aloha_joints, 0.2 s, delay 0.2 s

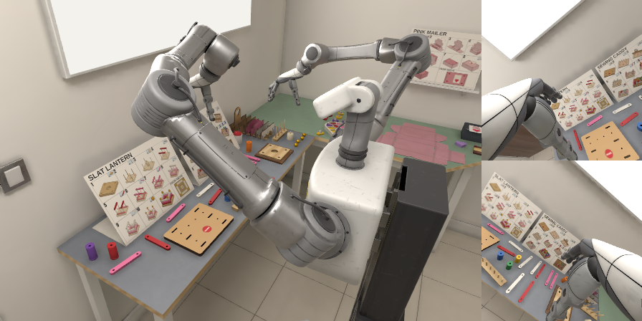R joints 41 141 -56 110 -39 41 160, 413 -532 1217, 0 0 -100, 100 0 0, 104, tips 9 -10 133, 25 112 135, 7 113 135, -11 113 131. L joints 124 36 -78 83 -89 88 -105, 556 -87 1299, 0 0 -100, -100 0 0, 104, tips 9 10 133, 25 -112 135, 6 -113 135, -11 -113 131. Torso joints 727. Base. Camera -3 723 1720, 38 -76 -52, -89 -45 2
[2.166, 0.632, -1.360, 1.457, -1.557, 1.534, -1.840, 1.00, 0.009, 0.010, 0.133, 0.025, -0.112, 0.135, 0.006, -0.113, 0.135, -0.011, -0.113, 0.131, 0.714, 2.461, -0.979, 1.925, -0.686, 0.711, 2.789, 1.00, 0.009, -0.010, 0.133, 0.025, 0.112, 0.135, 0.007, 0.113, 0.135, -0.011, 0.113, 0.131, 0.727, 0.000, 0.000, 0.000]

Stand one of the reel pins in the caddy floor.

[2.169, 0.628, -1.360, 1.453, -1.556, 1.536, -1.840, 1.00, 0.009, 0.010, 0.133, 0.025, -0.112, 0.135, 0.006, -0.113, 0.135, -0.011, -0.113, 0.131, 0.719, 2.460, -0.986, 1.922, -0.684, 0.712, 2.784, 1.00, 0.009, -0.010, 0.133, 0.025, 0.112, 0.135, 0.007, 0.113, 0.135, -0.011, 0.113, 0.131, 0.727, -0.012, -0.043, 0.034]
